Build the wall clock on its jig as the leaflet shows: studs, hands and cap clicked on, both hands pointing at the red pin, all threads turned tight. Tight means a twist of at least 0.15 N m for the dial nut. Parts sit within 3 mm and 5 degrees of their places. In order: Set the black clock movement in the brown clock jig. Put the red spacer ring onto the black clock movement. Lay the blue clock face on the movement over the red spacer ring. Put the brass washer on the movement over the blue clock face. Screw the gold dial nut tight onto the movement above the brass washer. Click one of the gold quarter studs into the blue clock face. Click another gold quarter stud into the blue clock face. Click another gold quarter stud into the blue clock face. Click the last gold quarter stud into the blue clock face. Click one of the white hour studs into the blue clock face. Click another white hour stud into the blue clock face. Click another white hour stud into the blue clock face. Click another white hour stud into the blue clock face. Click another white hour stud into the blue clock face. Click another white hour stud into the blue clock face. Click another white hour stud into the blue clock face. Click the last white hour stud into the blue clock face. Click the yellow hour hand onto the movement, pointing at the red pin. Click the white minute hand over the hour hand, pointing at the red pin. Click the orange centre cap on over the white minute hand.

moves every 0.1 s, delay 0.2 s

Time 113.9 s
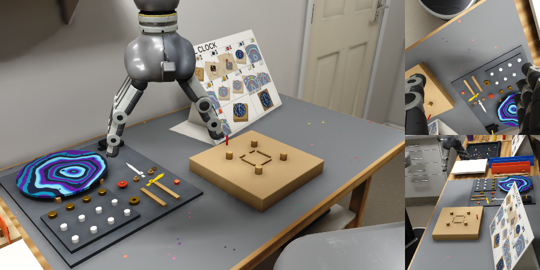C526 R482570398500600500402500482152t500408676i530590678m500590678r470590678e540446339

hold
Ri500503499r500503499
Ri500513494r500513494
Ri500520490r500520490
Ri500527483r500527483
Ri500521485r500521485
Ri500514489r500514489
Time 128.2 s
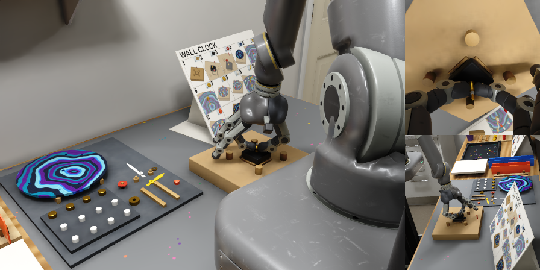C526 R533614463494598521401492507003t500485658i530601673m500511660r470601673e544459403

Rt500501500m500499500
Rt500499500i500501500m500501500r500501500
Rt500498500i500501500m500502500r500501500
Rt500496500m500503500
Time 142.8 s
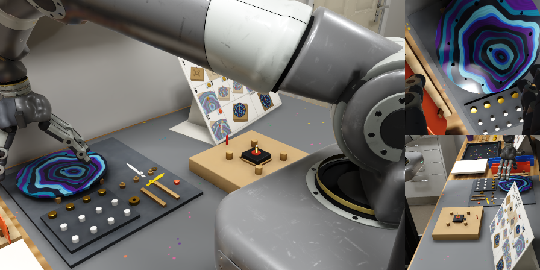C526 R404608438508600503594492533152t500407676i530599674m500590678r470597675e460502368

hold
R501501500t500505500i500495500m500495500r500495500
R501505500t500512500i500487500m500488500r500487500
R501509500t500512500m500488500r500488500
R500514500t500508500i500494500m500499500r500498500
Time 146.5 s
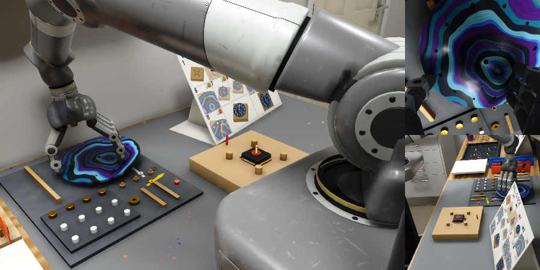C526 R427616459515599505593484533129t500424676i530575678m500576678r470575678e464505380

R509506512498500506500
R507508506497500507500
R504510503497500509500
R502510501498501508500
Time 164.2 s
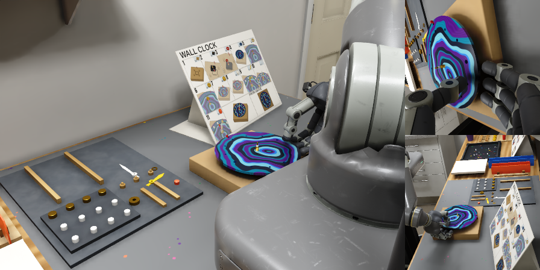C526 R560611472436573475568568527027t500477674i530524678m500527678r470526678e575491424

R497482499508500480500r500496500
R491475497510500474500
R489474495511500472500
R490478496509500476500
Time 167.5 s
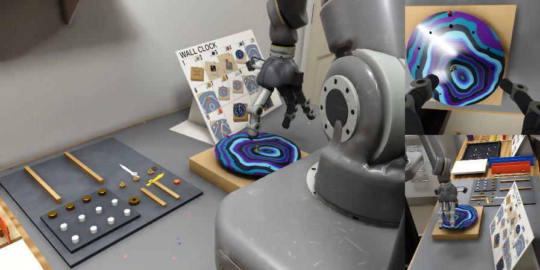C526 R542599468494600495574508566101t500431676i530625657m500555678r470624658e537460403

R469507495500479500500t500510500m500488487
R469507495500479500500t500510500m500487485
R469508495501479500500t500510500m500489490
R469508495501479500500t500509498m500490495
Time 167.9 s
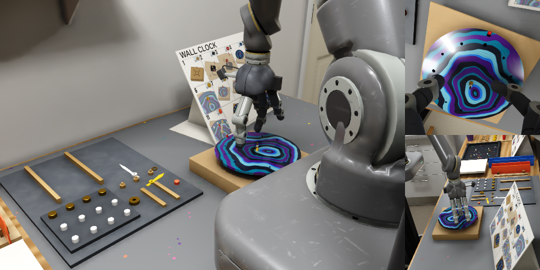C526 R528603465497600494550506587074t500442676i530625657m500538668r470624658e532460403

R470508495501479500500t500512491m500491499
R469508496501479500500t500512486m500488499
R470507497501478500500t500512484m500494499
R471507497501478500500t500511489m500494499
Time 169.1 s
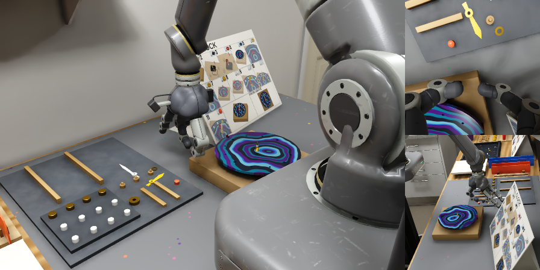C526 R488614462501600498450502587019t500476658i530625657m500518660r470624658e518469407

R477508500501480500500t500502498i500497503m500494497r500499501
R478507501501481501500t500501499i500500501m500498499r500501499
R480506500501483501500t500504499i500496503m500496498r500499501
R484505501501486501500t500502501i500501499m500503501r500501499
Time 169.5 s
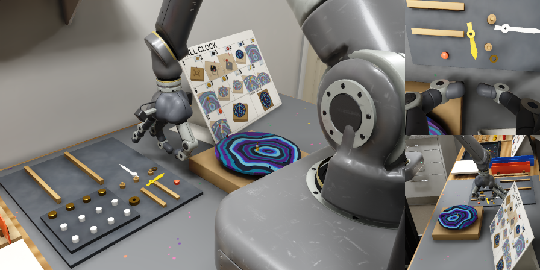C526 R478616462502600499428502570014t500478657i530624658m500515659r470623658e515472409

R486505501500488501500i500503497
R488503501500489500500i500505496m500504502r500502498
R491503501500492500500i500505496m500502501
R492503500501493501500i500502498
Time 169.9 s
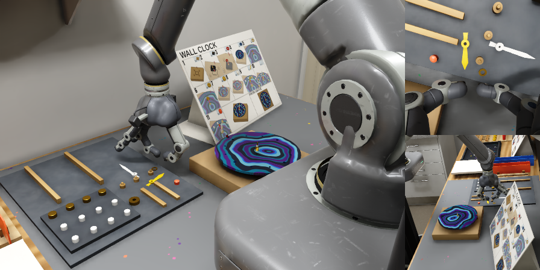C526 R471619462501600499415501553014t500480657i530622660m500517659r470623659e513476411

R494502500501494501500r500503497
R496501500500496500500i500501499
R496501501500497500500i500503497
R497501501500498500500
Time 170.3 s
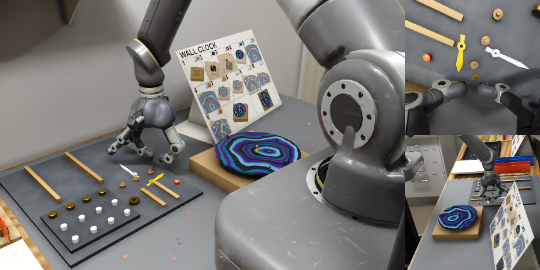C526 R468620462500600500410500543015t500480658i530622659m500518660r470623659e511478412

R498500500500498500500
R498500500
R498500500500498500500
R499501500
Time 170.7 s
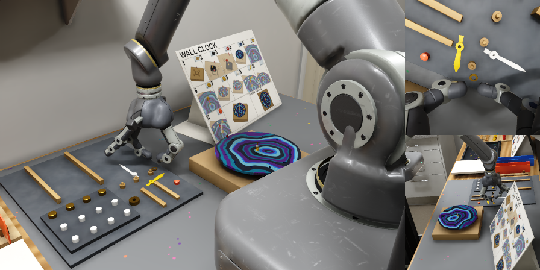C526 R467620462500600500409500540015t500480658i530622659m500518660r470623659e511478412

hold
R500500500
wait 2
R499506501
R499512501
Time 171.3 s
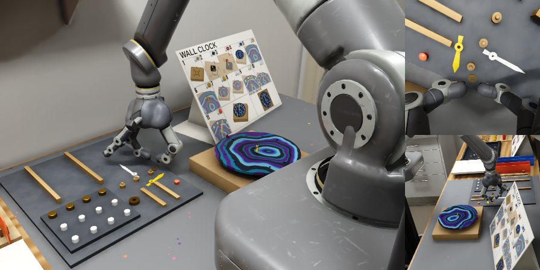C526 R466620462500600500408500539015t500480658i530622659m500518660r470622659e511479412

R500515501
R500513501
R500509500
R500504500
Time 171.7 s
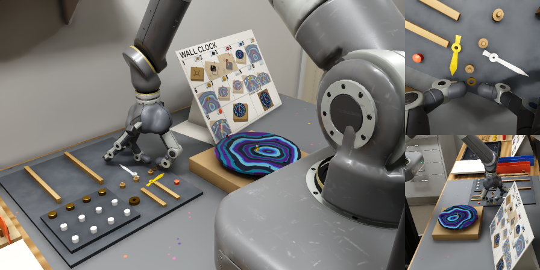C526 R466624463501600500408501539015t500480658i530622659m500518660r470622659e510482414

R500501500
hold
Rt500504500i500502498m500496500r500502498
Rt500505500m500495500
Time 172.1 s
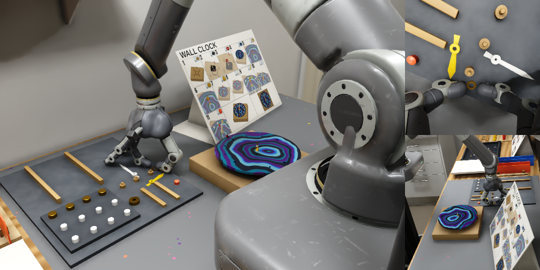C526 R466627463500600500408500539015t500480658i530622659m500518660r470622659e509483415

Rm500495500
Rt500504500m500495500
Rt500499500m500499500
R500501500500499500500t500500499i500501499m500497498r500501499
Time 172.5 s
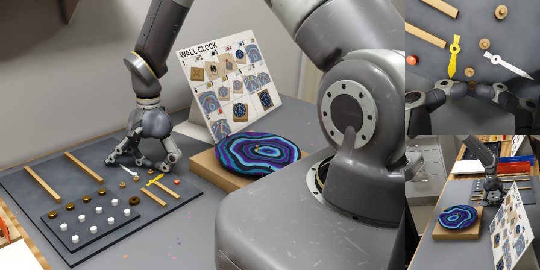C526 R466627463500600500408500539008t500483658i530622660m500514660r470622660e509483415

Ri500498501r500498501
Rt500502499i500497502m500496499r500497502
Rt500503499i500498502m500497499r500498502
Ri500499501r500499501
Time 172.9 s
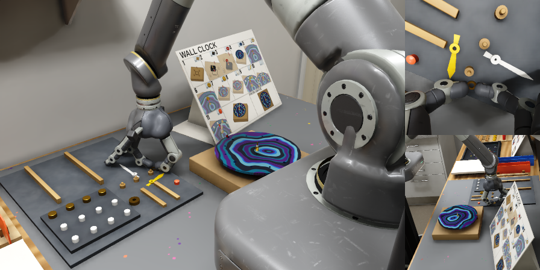C526 R466627463500600500408500538007t500482658i530618663m500513660r470618663e509483415

hold
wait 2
R501500500
R501498500
R501496500
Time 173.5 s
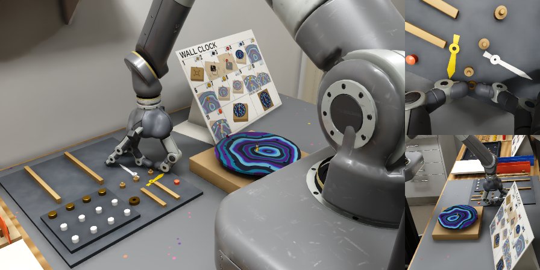C526 R466627463499600500408499538007t500483658i530618663m500513660r470618663e510483415

R500492500
R502486500
R514479499500500500500
R528475499500500501500
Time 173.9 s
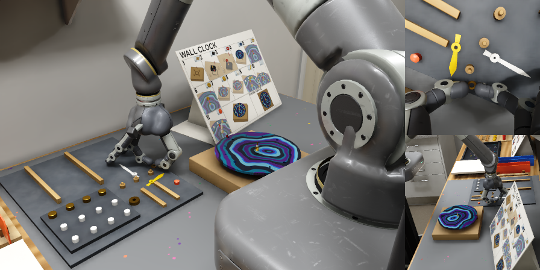C526 R466624463500600500408500538007t500483658i530617664m500513660r470617664e510482414

R543475500
R553479500500501501500
R558483499500501502500
R559485499500500502500
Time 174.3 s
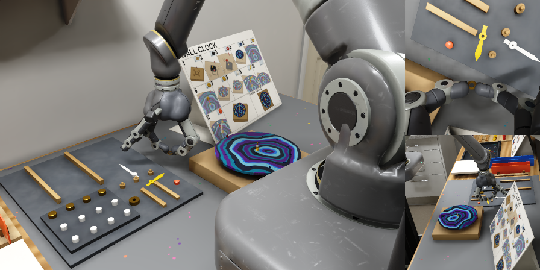C526 R481614463499600501408499538007t500483658i530617664m500513660r470617664e519472410

R560486499500500501500
R559487499500500501500
R557487499500500501500
R554488500500500501500
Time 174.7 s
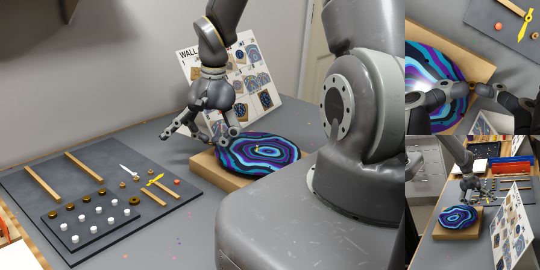C526 R510607462496600502408495538007t500483658i530617664m500513660r470617664e540461405

R544490500
R533493500500500500500
R522495500
R514497500500501500500
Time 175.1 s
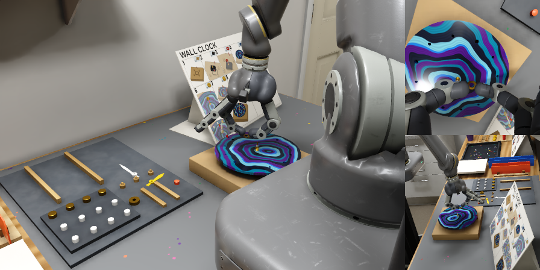C526 R528602462494600502408493538007t500483658i530617664m500513660r470617664e550457401

R508498500
R504499500
hold
R500500500
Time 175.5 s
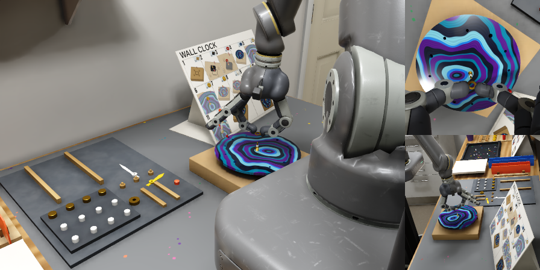C526 R534601462494600503408493539007t500483658i530617664m500513660r470617664e554456399

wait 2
R500506500
R499513500
R499518500
R500518500
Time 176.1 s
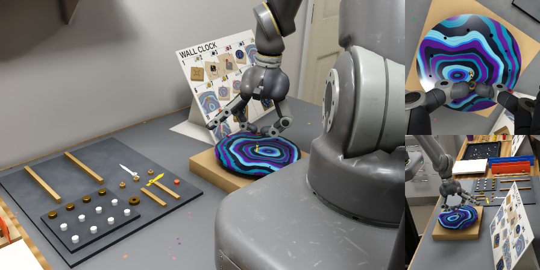C526 R534603462494600503408493539007t500483658i530617664m500513660r470617664e554458401

R500513500
R500509500
R500507500
R500507500
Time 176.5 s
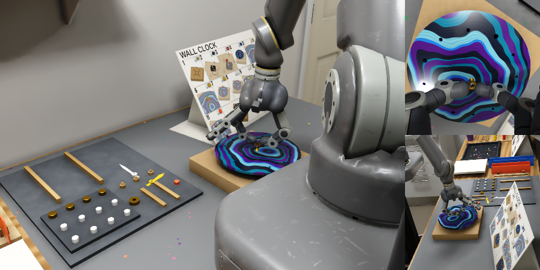C526 R534609462494600502408493539007t500483658i530617664m500513660r470617664e554460404

R500505500
R500503500t500502499
Rt500501500m500499500
R500501500t500499500m500501500
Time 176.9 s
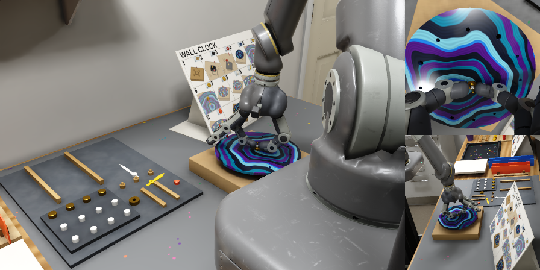C526 R533612462494600502408493539007t500483658i530617664m500513660r470617664e554462406

Rt500498500m500502500
Rt500496500m500504500
Rt500497500
hold
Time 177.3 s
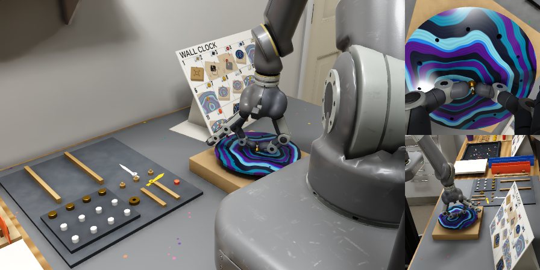C526 R533613462494600503408493539009t500482658i530617664m500515661r470617664e554462406

hold
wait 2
R500493500t500494500i500503498m500506500r500503498
R498486499i500505496r500505496
R490481495500501500500i500506495r500506495
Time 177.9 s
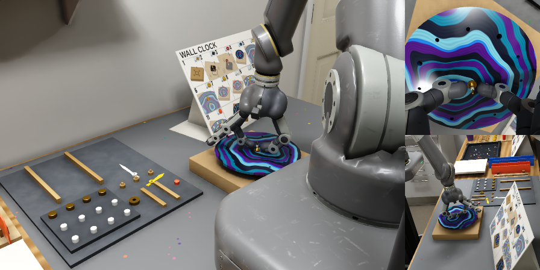C526 R533613462494600503408493539014t500480658i530617664m500517661r470617664e554462406

R478482489500502500500t500498500i500505495m500502499r500505495
R462491482500504500500
R450503476499505499500i500503497r500503497
R445511473499506499500i500503497r500503497
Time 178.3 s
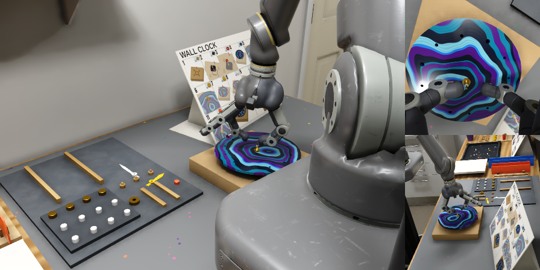C526 R529606460494600503409493540025t500475658i530622659m500523661r470622659e551458401

R445512473500506499500i500503497r500503497
R445512472500506500500i500503497r500503497
R445512473500505500500i500503497r500503497
R445512474499505500500i500503497r500503497
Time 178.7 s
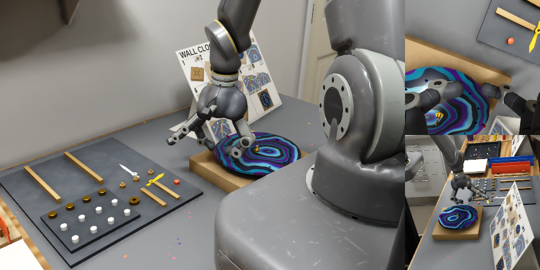C526 R506609449496600503413495548026t500474658i530619662m500523660r470619662e535457399

R445512474499506500500i500506494r500506494
R448512474500506499500i500507494r500507494
R450511475500505500500
R459509480500504500500i500504497r500504497
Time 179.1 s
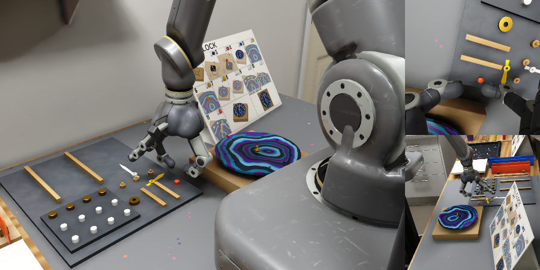C526 R482614437496600502417496556026t500474658i530618663m500523660r470618663e518460397

R469507485500503500500i500503497r500503497
R479504490
R486502494500501501500
R493502496
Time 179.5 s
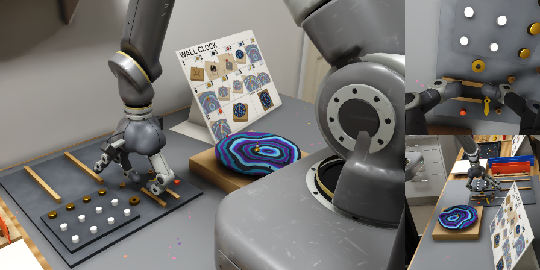C526 R462619428498600502422497562026t500474658i530623658m500523660r470624658e502465392

R497501498
R499500499500500500500
hold
hold
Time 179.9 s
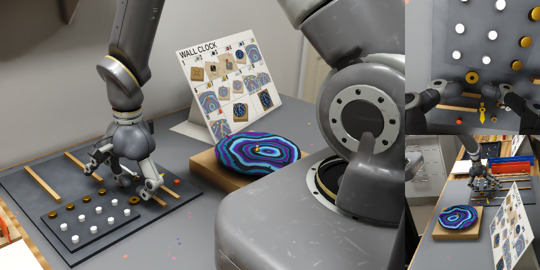C526 R459619426497600502422496563026t500474658i530625657m500523660r470625657e501466392

R500506501
R499512501500499500500
R499514500
R500513500
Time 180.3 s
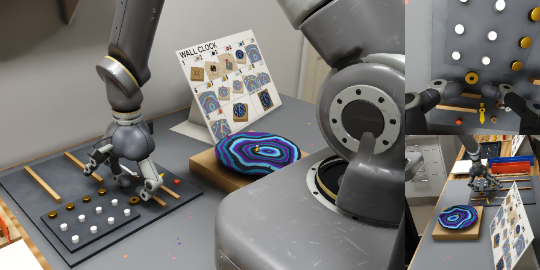C526 R459620426497600502422496563026t500474658i530625657m500523660r470625657e500466392

R500508500
R500504500
hold
hold
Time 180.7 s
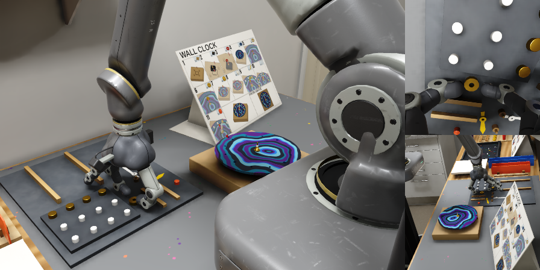C526 R459625426497600502422497562026t500474658i530625657m500523660r470625657e498470394

R501500500t500504500m500496500
Rt500505500m500495500
hold
Rt500504500m500495500
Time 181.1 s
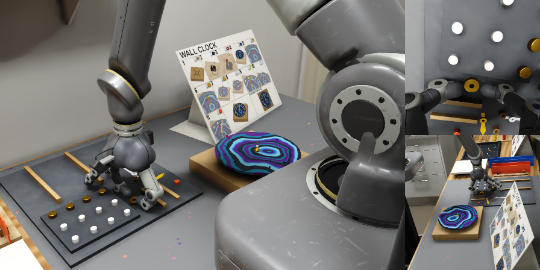C526 R459626426497600502422497562023t500476658i530625657m500522660r470625657e498470394

Rt500503500m500495500
Rt500499500m500499500
Rt500501498i500496504m500496497r500495504
Ri500493506r500493506
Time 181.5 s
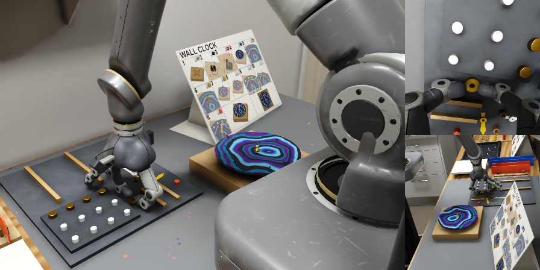C526 R459626426497600502422496562016t500479659i530625657m500518661r470625657e498470394

Rt500503498i500493506m500496498r500493506
Rt500503499i500493506r500492506
Ri500493506r500492506
Ri500495504m500496499r500492506
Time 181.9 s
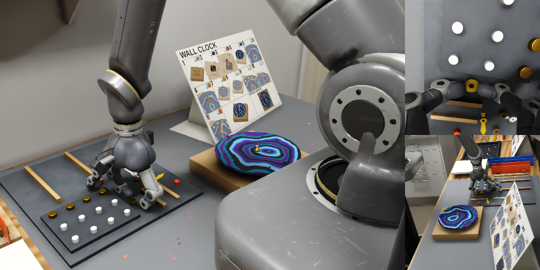C526 R459626426497600502422497562016t500478658i530618663m500517660r470617663e498470394

Ri500498501r500492505
hold
hold
R500499500i500496502r500498501
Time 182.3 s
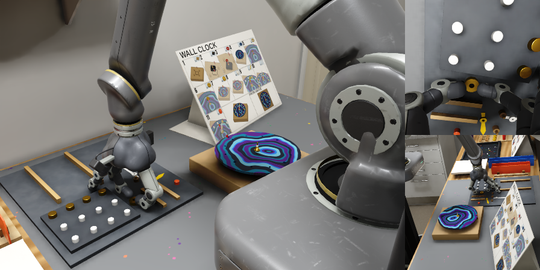C526 R459626426497600502422496562016t500478658i530613667m500517660r470607670e498470394

R500498500i500494504
R500496500
R501491500500499500500i500495503
R504486502500496500500
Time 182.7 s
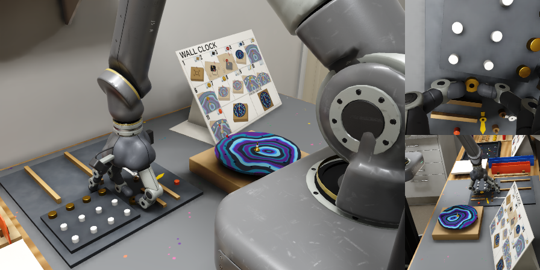C526 R459625426497600502422496562016t500478658i530609669m500517660r470606670e498470394

R516483508500485500500
R528482514500473500500
R538484518499465500500
R542486520499461501500
